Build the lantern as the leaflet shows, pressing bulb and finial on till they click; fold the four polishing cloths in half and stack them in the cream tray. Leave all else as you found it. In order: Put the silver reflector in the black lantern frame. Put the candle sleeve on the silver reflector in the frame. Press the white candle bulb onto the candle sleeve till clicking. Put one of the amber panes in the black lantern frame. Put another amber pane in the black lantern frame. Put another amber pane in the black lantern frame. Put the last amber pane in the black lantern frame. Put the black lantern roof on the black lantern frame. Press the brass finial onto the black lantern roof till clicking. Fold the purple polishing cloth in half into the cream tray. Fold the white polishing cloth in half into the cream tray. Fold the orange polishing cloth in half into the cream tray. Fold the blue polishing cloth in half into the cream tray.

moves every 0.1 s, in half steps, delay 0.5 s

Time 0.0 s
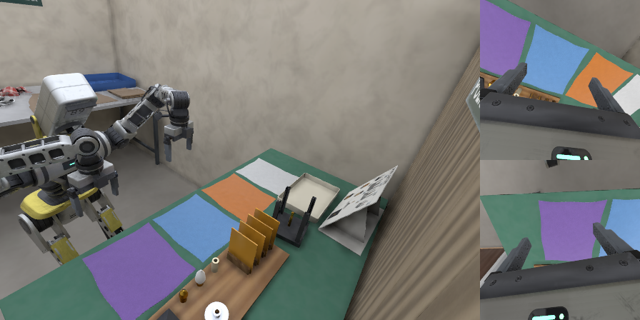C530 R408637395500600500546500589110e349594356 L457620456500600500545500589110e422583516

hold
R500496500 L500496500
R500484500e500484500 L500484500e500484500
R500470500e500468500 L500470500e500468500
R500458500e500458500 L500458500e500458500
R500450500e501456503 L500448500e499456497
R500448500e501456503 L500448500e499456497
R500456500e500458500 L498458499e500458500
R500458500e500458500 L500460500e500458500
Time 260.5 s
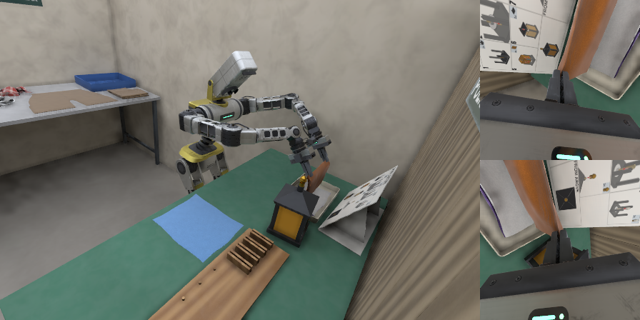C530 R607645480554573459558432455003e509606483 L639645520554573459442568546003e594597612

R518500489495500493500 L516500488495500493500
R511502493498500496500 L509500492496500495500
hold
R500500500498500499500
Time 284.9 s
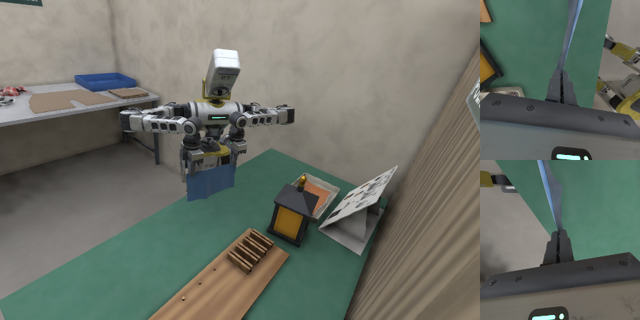C530 R469644457500600500558500418002e403602482 L512644487500600500443500582002e570591530

L502500501 B500500567
B500500571
B500500571
B500500567
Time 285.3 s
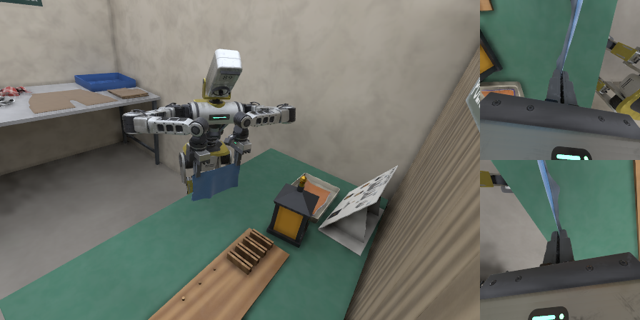C530 R480644457500600500565500424002e414602474 L520644490500600500436500577002e575591540

B500500559
B500500549
B500500537
R498500499 B500500523
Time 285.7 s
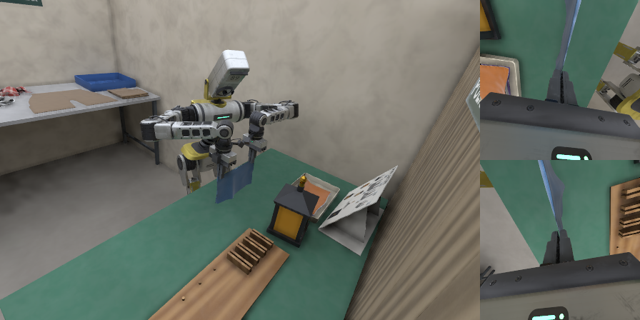C530 R507644460500600500579500439002e439602463 L539644501500600500422500562002e582592562

L498500499 B500500509
R497500498
hold
hold
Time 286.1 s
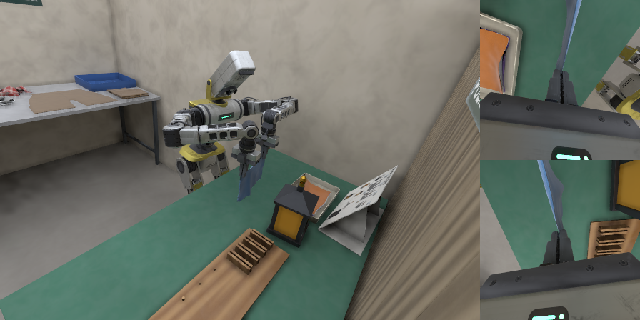C530 R527644467500600500588500453002e458602459 L551644513500600500412500548002e584592579

hold
L500500500
hold
hold
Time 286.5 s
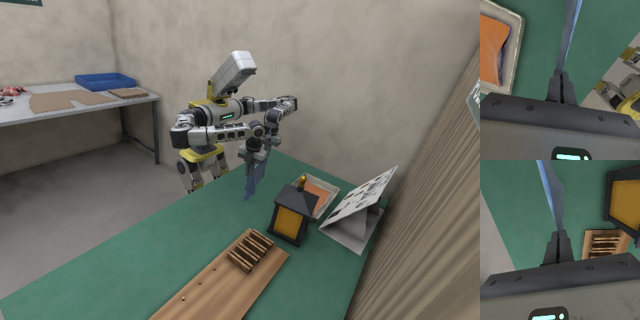C530 R530644468501600500589500455002e459602458 L553644515500600500411500545002e584592580

hold
hold
hold
hold
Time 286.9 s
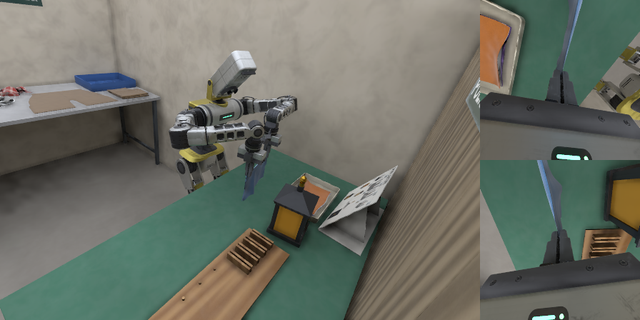C530 R530644468500600500589500455002e459602458 L553644515500600500411500545002e584592580

hold
hold
hold
R502500501 L502500501
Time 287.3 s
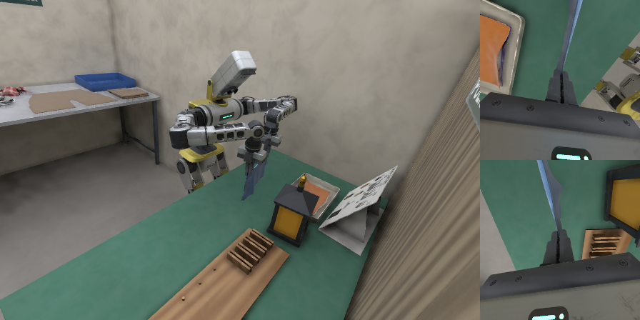C530 R530644468500600500589500455002e459602458 L553644515500600500411500545002e584592580

R507500508500502500500 L509500508500502500500
R514498515500504500500 L520500514
R523498524498504499500 L532498520499504497500
R531498534499506497500 L543498529499508497500
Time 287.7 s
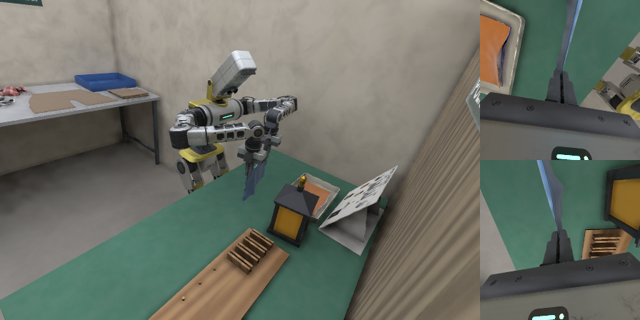C530 R530644468500600500589500455002e459602458 L553644515500600500411500545002e584592580

R540498543499508497500 L554496535499508497500
R544496548499510497500 L561498539499508497500
R546496549498510496500 L562498540499510497500
R546496549498510496500 L561498539499510497500
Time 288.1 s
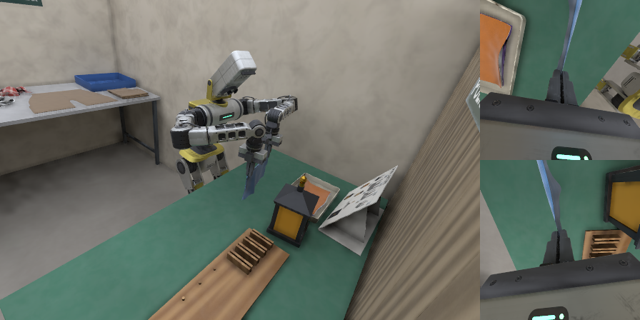C530 R532643470501600500589500453002e462601459 L556644517501600500411501547002e586592583

R548498546498510496500 L562496537498510496500
R552498541497508494500 L565496532497508494500
R557498533495506493500 L568496527496506491500
R561496526494506490500 L570498519494506490500
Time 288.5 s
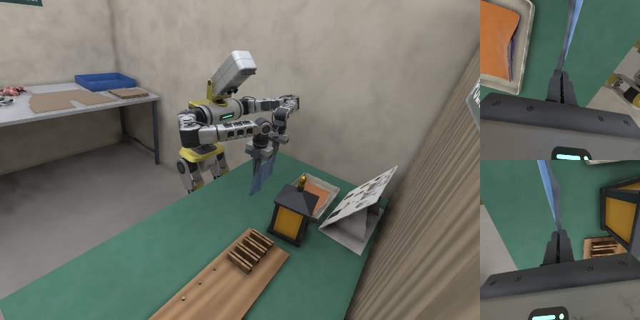C530 R541643480502600499585497448002e472600461 L568643524503600498415503552002e591593595

R566498517493504489500 L574498512493504489500
R569498512491502488500 L574498507491502488500
R569498507490502485500 L573498505489502487500
R569498505488502484500 L574500503490502485500e501500526
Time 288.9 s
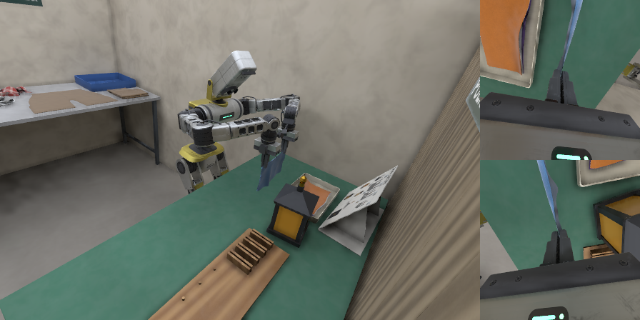C530 R552642490506600496581493442002e484598466 L582642532506600496419507558002e594595605

R568500497488502484500 L571500497488502484500
R567500492487502483500 L568498490487502483500
R563500485486500480500 L564500484486502480500
R560500479484500479500 L561502477485500478500
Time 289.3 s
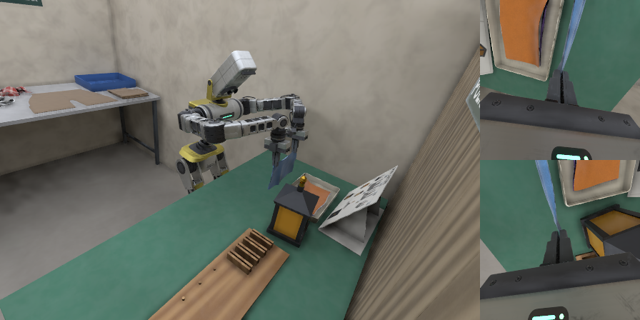C530 R567642493514599490579483441002e494598473 L598642534514598490422517559002e595597612

R558502475483500477500 L559502474483500477500
R557502473482500476500 L557500473482500478500
R557502473482500476500 L557500473481500477500
R558502471483500477500 L556502470481500477500
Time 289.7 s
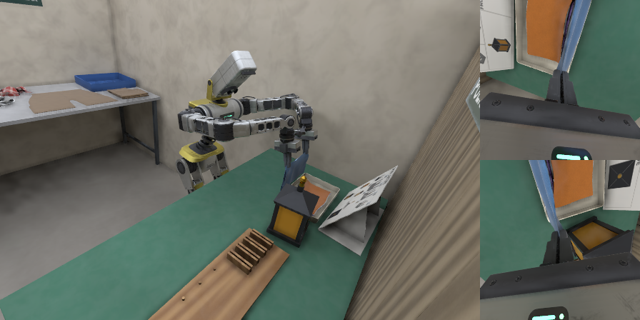C530 R581642492525595481575468442002e501598479 L613642533525595480425532558002e595598615

R556502470483500477500 L557502468483500477500
R555502467483500477500 L555502467483500477500
R555504464483500477500 L552504465481500477500
R553504463482500478500 L550504464482500478500
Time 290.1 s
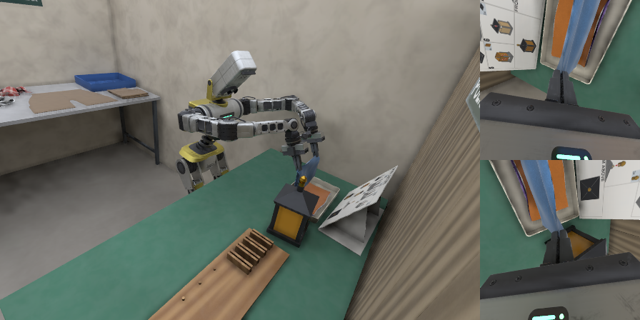C530 R594642487540586469568449447002e504599481 L626642527540586469432550554002e596601616

R547502469484500479500 L547504467484500479500
R540502474487500483500 L541504473487500483500
R531502478489500487500 L531502478489500487500
R523502483493500489500 L523500483493500489500
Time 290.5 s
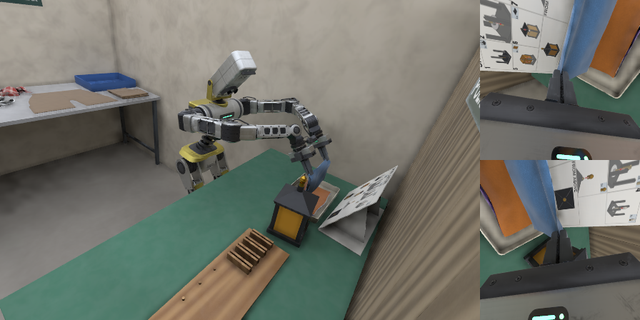C530 R607643480554574459558432455002e508602484 L639643520554573459442568546002e597604614

R515502490495500493500 L516500488495500493500e498500495
R509500492496500495500 L510502494496500495500
hold
L500500500
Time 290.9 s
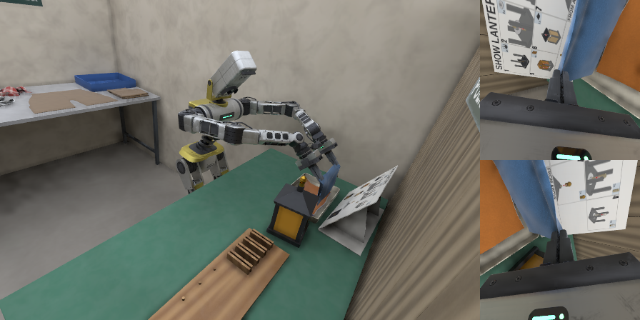C530 R616643473563561451548421463002e511606488 L648644513563561451452580537002e597608610

hold
hold
hold
hold
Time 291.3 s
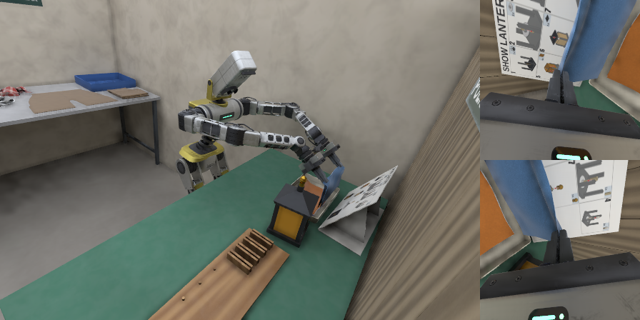C530 R620644471566556449544417466003e512607489 L651644511566555449457583534002e597609609

hold
hold
hold
hold
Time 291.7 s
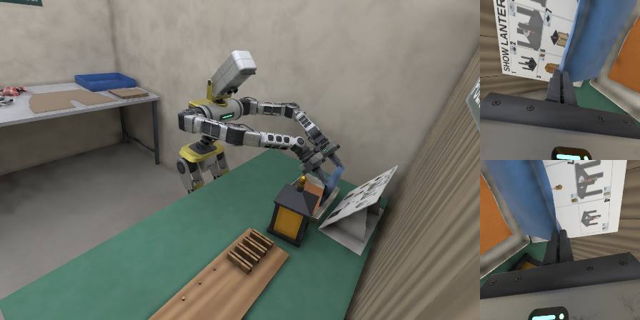C530 R619644471566556449544417466003e512607489 L651644511566555449456583534002e597608609

hold
hold
hold
hold
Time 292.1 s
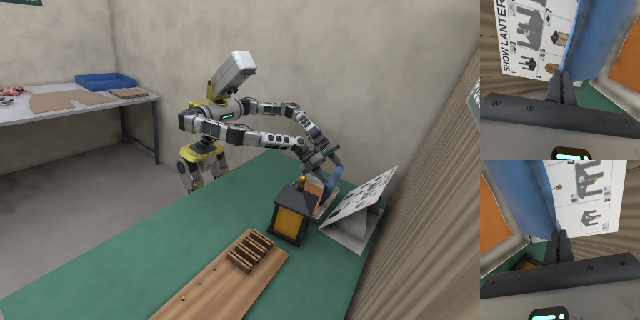C530 R619644471566556449544417466003e512607489 L651644511566555449456583534002e597608609

Le498476496
Le495460493
Le494460490
L500500500e493464492
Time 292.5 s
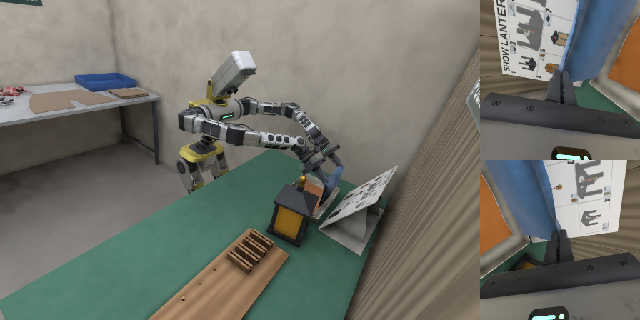C530 R619644471566556449544417466003e512607489 L651644511566555449456583534002e597608609

Le492464491
Le491466488
hold
hold
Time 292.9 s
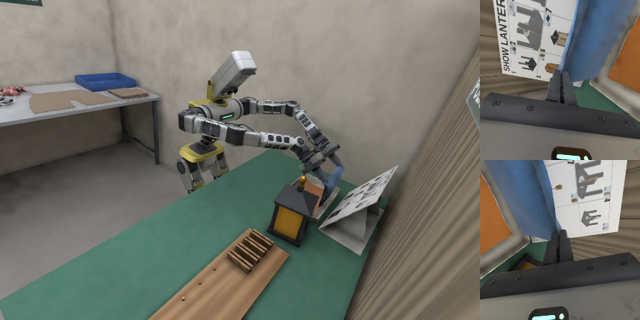C530 R619644471566556449544417466003e512608489 L651644511566555449457583534002e596602608

hold
hold
R499506502 L499504502
R497512501 L496512502
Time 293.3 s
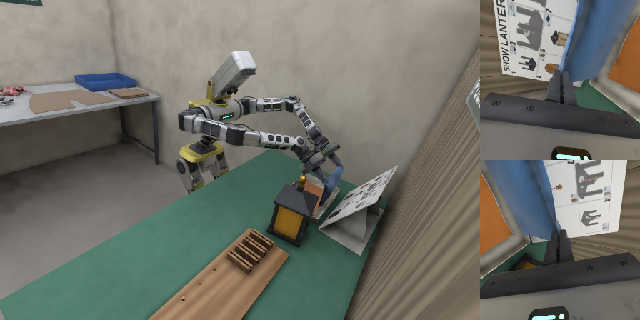C530 R619644471566556449544417466003e512608489 L651644511566555449457583534002e594596606

R495520502502500501500 L496520502502500501500
R494526503 L494526503502500504500
R494532503502500501500 L494532503
R495534504502500504500 L494536503501500503500
R493536505e500504500 L493536505502500501500
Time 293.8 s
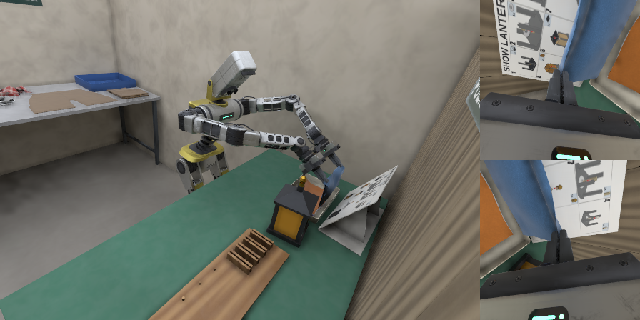C530 R619644471566556449544417466003e512608489 L651644511566555449456583534002e594596606

R491536508501500503500e497504498 L492534507503500502500
R488532509502500504500e497510494 L490532510502500504500e501504503
R484530512504500505500 L483532513502500504500
R480528514 L479528516502500504500
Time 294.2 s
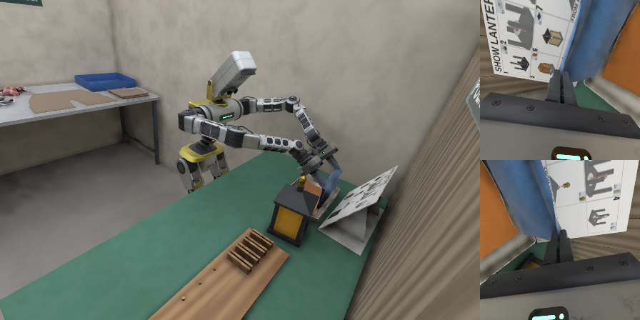C530 R618650471565557450545418465003e512611488 L650651512565557450455582535002e595599606

R478528518502500504500 L478528518504500505500
R478526518504500505500 L479526516504500505500
R478526518506500506500 L479526516504500505500
R477526517505500507500 L478526518505500507500
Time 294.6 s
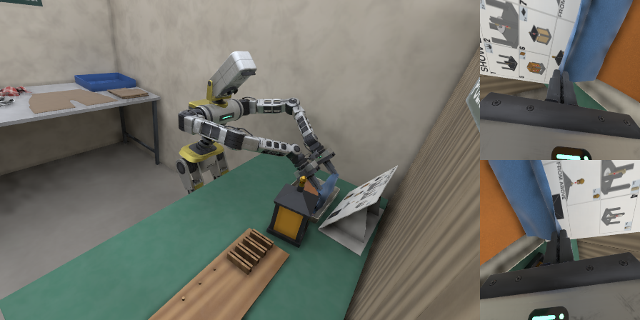C530 R616658473563560451547420463003e511612487 L648658514563560451453580537002e595601607

R478526515505500507500 L478526518505500507500
R479526516505500507500 L478524518505500507500
R478526518505500507500 L478526518505500507500
R477524519505500507500 L477526517507500508500
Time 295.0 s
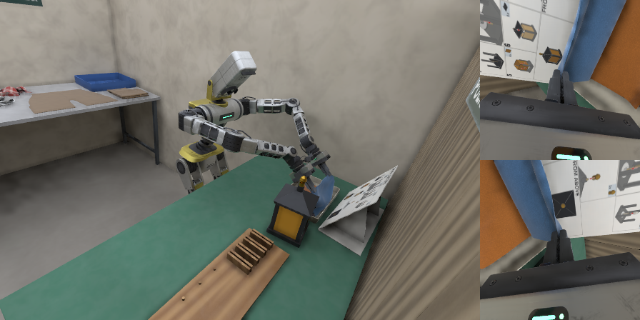C530 R611664477562563453550422461002e509613485 L643664517561563452450578539002e596602609

R477524517507500508500 L477526517507500508500
R478526515507500508500 L478526518508500507500
R479528516507500508500 L478528518508500507500
R478528518505500507500 L478526518505500507500e503518511
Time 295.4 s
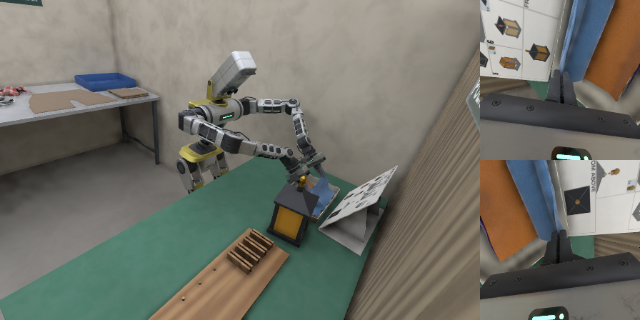C530 R606670481558568456554427458002e508615483 L638670521558568455446573542002e596603612

R478526518505500507500 L479526516505500507500
R478526518507500508500 L479526516507500508500
R479526516507500508500 L479526516507500508500
R480524514505500507500 L482524515505500507500
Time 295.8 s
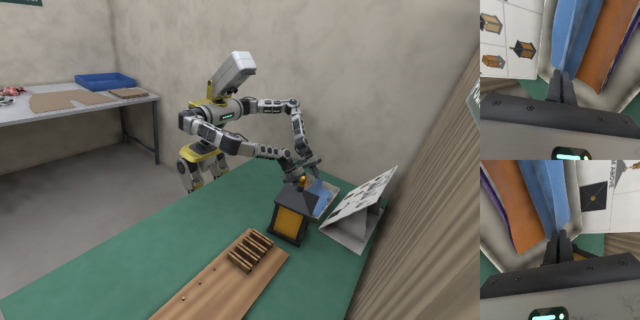C530 R601675484554573459558432455002e507616482 L633675525554573458442568546002e596604613

R484520512505500507500 L483520513505500507500
R488514509 L485514510
R489508507502500504500 L489510507502500504500
R492506507 L494506506
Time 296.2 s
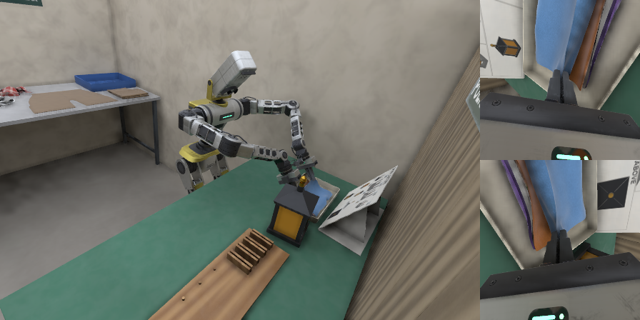C530 R597681488550578462562438452002e506618481 L629681529549578462439562548002e597607615

R495504504 L495504504
hold
hold
hold
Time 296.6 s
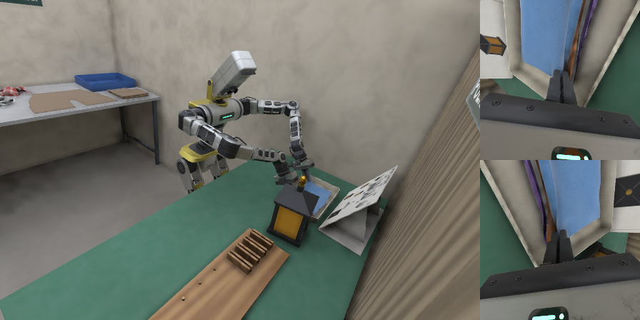C530 R593685491546581465564442450002e506619481 L625685531546581464436558550002e597608615

R500500500500500500514 L500500500500500500514
hold
hold
hold
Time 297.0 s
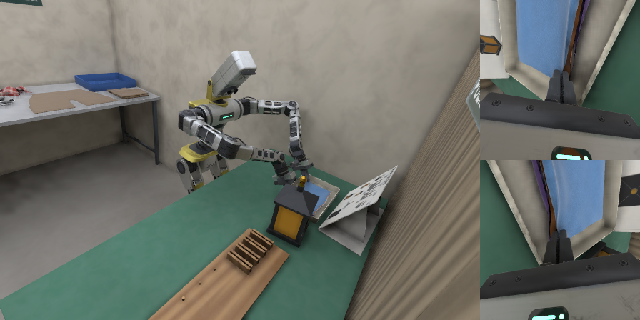C530 R592686492546582465565442450002e505619481 L624686532545582464436558550002e597608616

hold
hold
R496490502504500505500 L495490504504500505500
R489478507508500509500 L491478508508500509500
